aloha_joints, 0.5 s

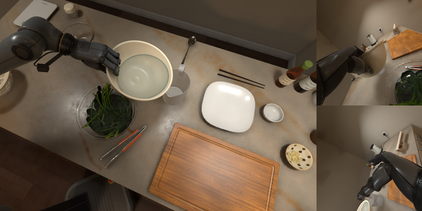R joints 41 53 3 131 -129 72 -49, 523 -76 482, 51 86 -2, 83 -49 -26, 96, tips 17 -13 122, 29 106 124, 6 107 125, -18 107 121. L joints -25 71 36 119 102 -51 -20, 505 420 230, 33 -22 -92, -82 42 -39, 2, tips 16 -42 125, 25 -67 123, 6 -55 125, -14 -62 120. Torso joints 725. Camera 547 74 714, 12 33 -94, 92 -38 -2
[-0.428, 1.247, 0.633, 2.076, 1.784, -0.885, -0.348, 0.02, 0.016, -0.042, 0.125, 0.025, -0.067, 0.123, 0.006, -0.055, 0.125, -0.014, -0.062, 0.120, 0.710, 0.918, 0.047, 2.279, -2.259, 1.262, -0.860, 1.00, 0.017, -0.013, 0.122, 0.029, 0.106, 0.124, 0.006, 0.107, 0.125, -0.018, 0.107, 0.121, 0.725]

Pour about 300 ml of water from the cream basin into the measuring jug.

[-0.437, 1.219, 0.656, 2.094, 1.788, -0.876, -0.361, 0.00, 0.021, -0.078, 0.109, 0.026, -0.063, 0.122, 0.006, -0.047, 0.120, -0.014, -0.061, 0.119, 0.705, 0.920, 0.054, 2.285, -2.255, 1.262, -0.860, 1.00, 0.017, -0.013, 0.122, 0.029, 0.106, 0.124, 0.006, 0.107, 0.125, -0.018, 0.107, 0.121, 0.726]
